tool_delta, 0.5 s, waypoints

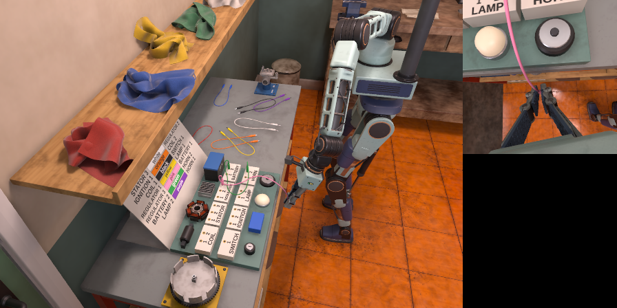R 176 956 820, -37 93 0, 5 2 100, 8. Base. Camera 1721, -2 66 75, 100 3 0

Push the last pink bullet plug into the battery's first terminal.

R496480370492503497492 B500500500
